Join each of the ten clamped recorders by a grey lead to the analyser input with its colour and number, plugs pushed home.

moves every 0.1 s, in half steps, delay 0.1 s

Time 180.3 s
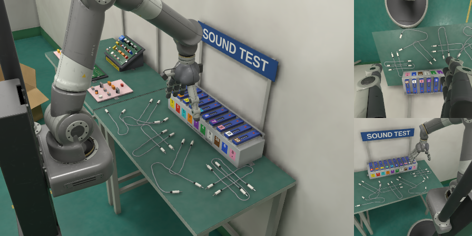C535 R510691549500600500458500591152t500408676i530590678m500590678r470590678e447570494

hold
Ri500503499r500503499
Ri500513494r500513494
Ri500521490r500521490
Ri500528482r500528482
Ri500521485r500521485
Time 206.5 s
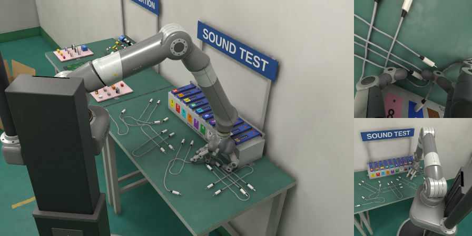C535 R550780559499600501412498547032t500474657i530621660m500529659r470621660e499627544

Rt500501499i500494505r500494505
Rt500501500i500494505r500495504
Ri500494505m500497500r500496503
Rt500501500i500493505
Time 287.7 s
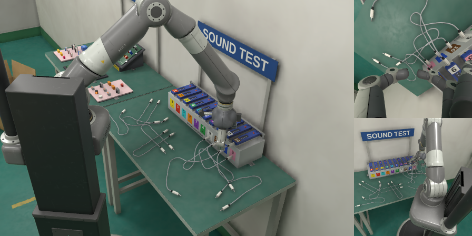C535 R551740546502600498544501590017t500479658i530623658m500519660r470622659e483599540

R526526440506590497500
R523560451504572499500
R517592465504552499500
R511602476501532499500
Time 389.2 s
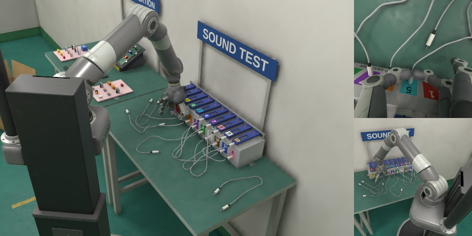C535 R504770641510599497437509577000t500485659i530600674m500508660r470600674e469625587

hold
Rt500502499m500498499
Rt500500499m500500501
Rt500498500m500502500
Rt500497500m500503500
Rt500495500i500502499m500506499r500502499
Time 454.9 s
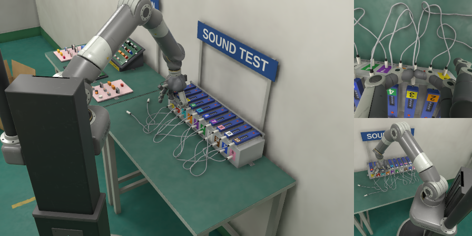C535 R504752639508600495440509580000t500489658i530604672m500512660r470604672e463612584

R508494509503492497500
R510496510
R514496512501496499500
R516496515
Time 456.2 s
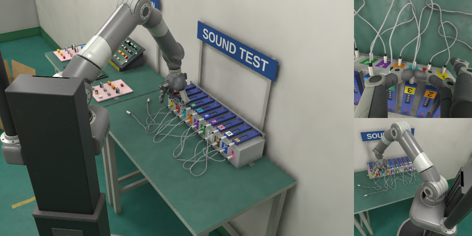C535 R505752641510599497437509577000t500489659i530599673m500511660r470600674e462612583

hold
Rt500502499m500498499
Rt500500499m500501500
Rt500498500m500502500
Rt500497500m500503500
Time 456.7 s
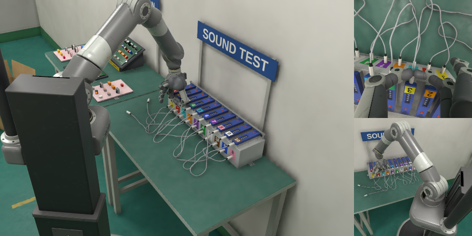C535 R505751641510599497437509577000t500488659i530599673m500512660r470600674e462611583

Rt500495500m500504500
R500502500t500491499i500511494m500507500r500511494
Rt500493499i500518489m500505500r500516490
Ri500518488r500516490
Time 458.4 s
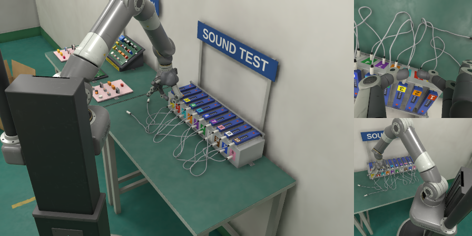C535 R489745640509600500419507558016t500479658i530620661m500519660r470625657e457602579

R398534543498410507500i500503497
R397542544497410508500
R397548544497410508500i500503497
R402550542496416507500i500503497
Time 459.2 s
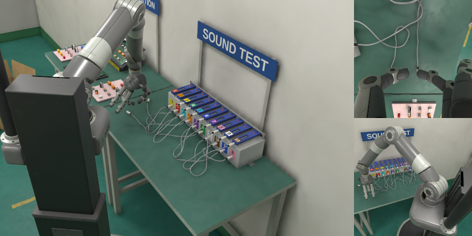C535 R448763658498600498420497440016t500479658i530618662m500519660r470625657e456621594

R478534509500482500500
R494522503500494500500
R500510500
hold
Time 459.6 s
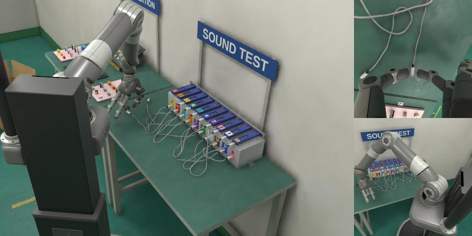C535 R444769660498600497428497431016t500479658i530619662m500519660r470625657e455626597

hold
hold
hold
R496516498
R494532497
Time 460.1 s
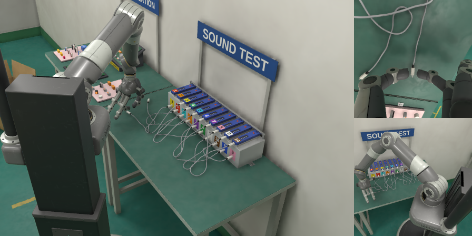C535 R444769660498600497428497431016t500479658i530619662m500519660r470625657e455627597

R496540498
R497536500
R499528499
R499520499
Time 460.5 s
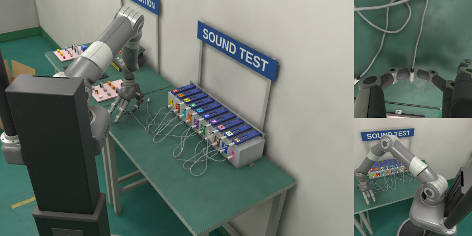C535 R443778659498600497428496431016t500479658i530619662m500519660r470625657e455632599

R500510500
hold
hold
Rt500505500m500495500
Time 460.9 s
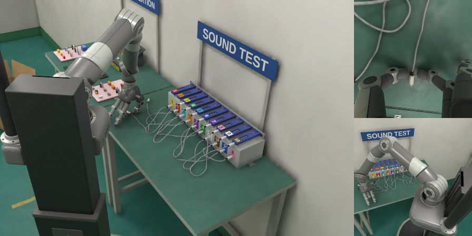C535 R443780659498600497428497431016t500479658i530619662m500519660r470625657e455633600

hold
Rt500505500m500495500
Rt500504500m500495500
Rt500504500m500495500
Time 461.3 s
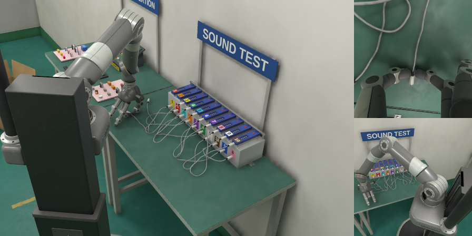C535 R443779659498600497428497431006t500484658i530619662m500513660r470625657e455633600

Rm500495500
Rt500499500m500498500
Rt500500499i500505496m500497498r500498502
Rt500501498i500502498r500495504
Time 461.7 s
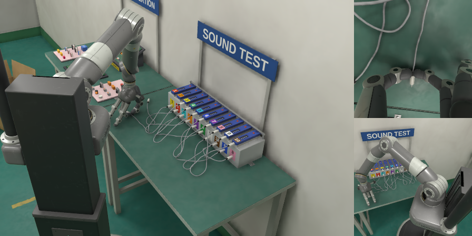C535 R443779659498600497428497431003t500485658i530619662m500511661r470625657e455633600

Rt500503498i500499500m500497498r500494505
R500498500r500494505
R500492500i500499500r500493505
R500486500i500502498r500493505
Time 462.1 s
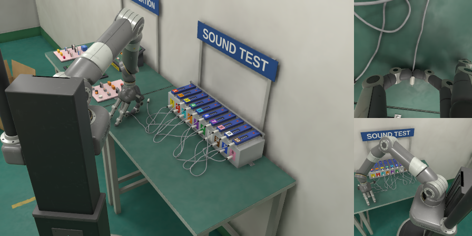C535 R443779659498600497428497431001t500486658i530613667m500510660r470618663e455633599

R500482500
R500474500r500496503
R500468500
R500468500
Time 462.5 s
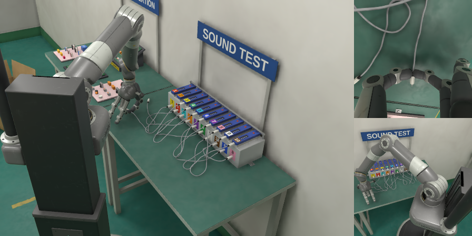C535 R443773659498600498428497431001t500486658i530611668m500510660r470612667e455629598

R500474500
R500484500
R500494500
hold
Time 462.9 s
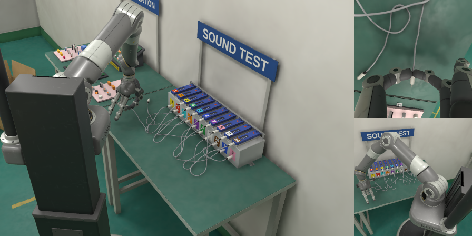C535 R443770659498600497428497431001t500486658i530611668m500510660r470611668e455626597

hold
R513490496500514500500
R527478491501530499500
R544466486503548497500
R557460482503566497500
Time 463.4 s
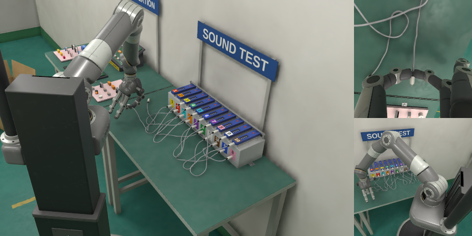C535 R447766658498600498418498443001t500486658i530611668m500510660r470611668e455621594

R567458481502576496500i500505496m500496498r500499501
R570460478500578494500i500504497r500497502
R567460478500578494500i500503498m500495498r500496502
R569460480500580494500t500503499i500502499
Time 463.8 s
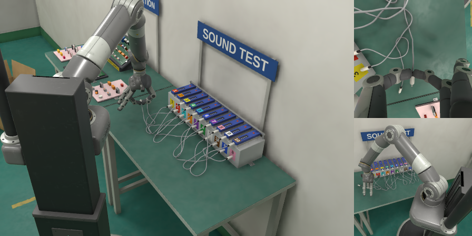C535 R461757653502600500400502498001t500486658i530611668m500510660r470610669e455612589

R571460480499580493500i500501499r500496502
R571462480497580494500i500499501r500494503
R567470481496578496500r500494503
R567482484496572496500i500497502m500495497
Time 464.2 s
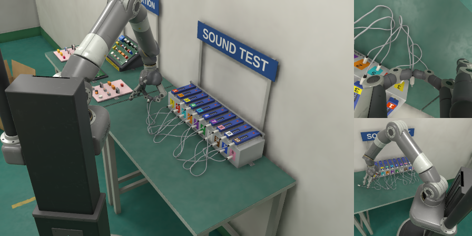C535 R477749648505600497418506557000t500486658i530612667m500510660r470604672e454607586

R561508495497554497500
R554530508497534497500i500499501r500499501
R542528516499516499500i500498501
R529514517
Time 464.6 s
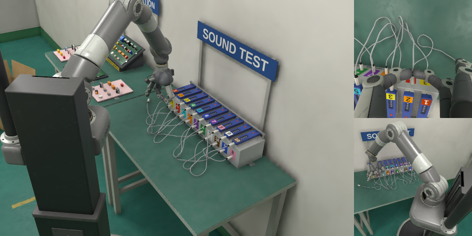C535 R490751648505600493444509582000t500486658i530610669m500510660r470601673e457614589

R515504508i500499500m500496498
Rt500502499m500497498r500503498
Ri500500499r500506497
Rr500507496
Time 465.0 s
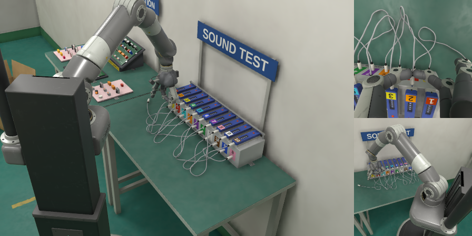C535 R493753650505600493444509583000t500486658i530608669m500510660r470602673e458616590

Ri500501499r500506497
hold
R501498501i500502499r500503498
R506496503
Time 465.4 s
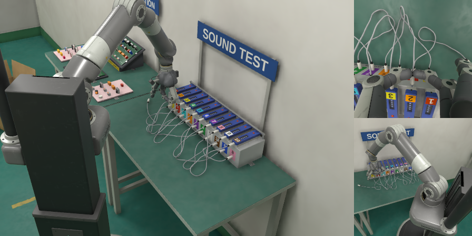C535 R493752650505600493444509582001t500486658i530609669m500510660r470609669e458616590

R510494505
R507498504
R504502504
R504502504
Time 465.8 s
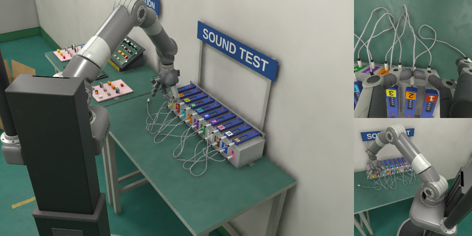C535 R494752651505600493444509582001t500486658i530610668m500510660r470610668e458616590

R507502504
R507502502
R507502502500498500500
R504500502500496500500
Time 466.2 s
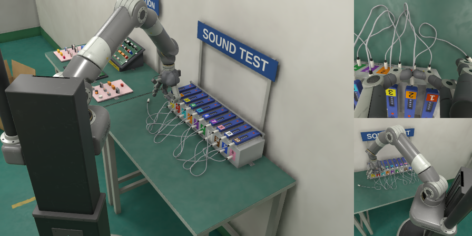C535 R496752651505600493444509582000t500486658i530610668m500510660r470610668e459618590

hold
hold
R503498503502496496500m500496498r500499500
R504496504504490493500t500503499i500498502r500498502
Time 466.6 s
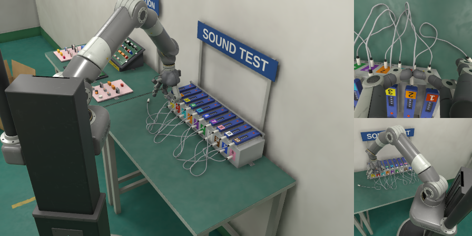C535 R496752651507600494442509581000t500486658i530610668m500510660r470610668e459617590

R504494504504490493500i500496503m500495498r500496503
R504492504504492496500t500503498i500494504r500494504
R503492506i500496502r500496502
R503492503i500497502m500495497r500497501
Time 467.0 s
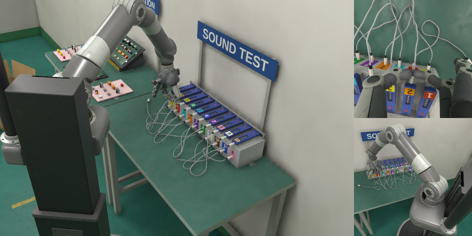C535 R496751652510599497438509578001t500486658i530605672m500510660r470604672e457615589

R503498503i500497501r500497501
R504504504t500504498i500497502r500496502
R508502509500498500500
R512500510
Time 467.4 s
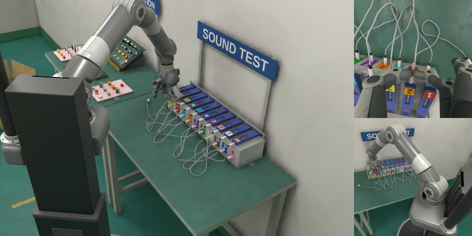C535 R496752652510599497437509577001t500486658i530602673m500509660r470601673e458616589

R515496513
R516494515501498499500
R518496513
hold
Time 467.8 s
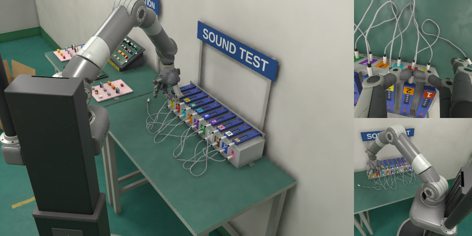C535 R497752653510599497437509577001t500485659i530601674m500510660r470600674e458617590

hold
hold
hold
hold
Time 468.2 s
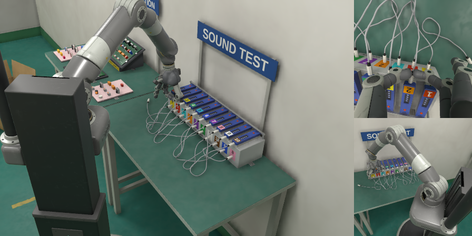C535 R497752653510599497437509577001t500485659i530601674m500510660r470600674e458617590

R506494503
R499494499
R497496497
hold
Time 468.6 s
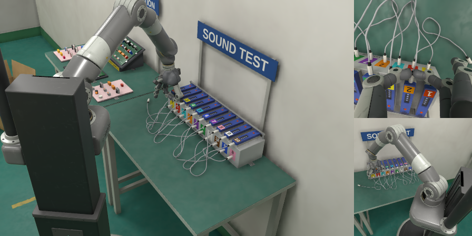C535 R497752653510599497437509577001t500485659i530601674m500510660r470600674e458616589

hold
Ri500501499
Rt500502498i500506496m500498498r500506497
Rt500497499i500514491m500504500r500516490
R497498500t500494500i500520486m500508500r500516490
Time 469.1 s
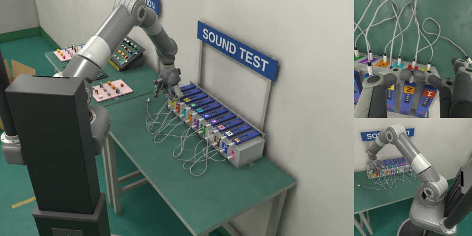C535 R497752653510599497437509577002t500485659i530606670m500510660r470605671e458616589

Rt500493500m500509501r500516489
Rt500495499i500512491r500513490
Rt500498499m500503500
hold
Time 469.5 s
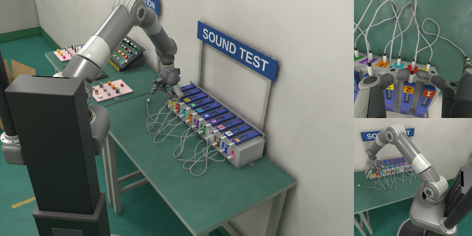C535 R497751653510599497436509577016t500479658i530625657m500518660r470623658e458616589

hold
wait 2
R500498500
R499494499
R492480494
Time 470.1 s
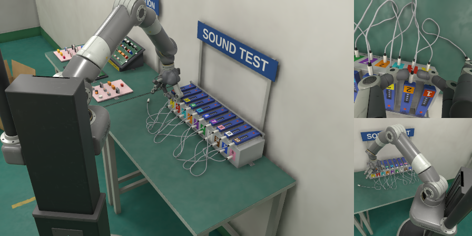C535 R497751653510599497436509577016t500479658i530623658m500519660r470625657e458615589

R479466489
R456468497500490503500i500502498
R439482513501478504500
R433504549500464506500
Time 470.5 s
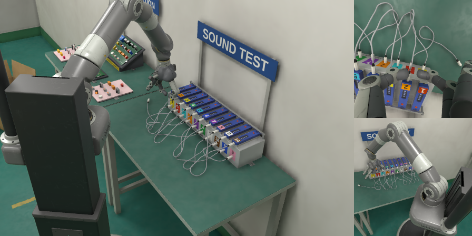C535 R488745653509600499430507571016t500479658i530623659m500519660r470625657e454609587

R435524580501452507500
R439542593501448510500
R442550590500448508500
R443550586500452508500
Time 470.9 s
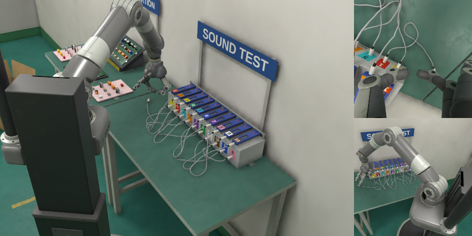C535 R475753672503600501408502540016t500479658i530623659m500519660r470625657e454623595

R446548583500454508500
R457548568501462507500
R468546551501472504500
R482538530501484501500
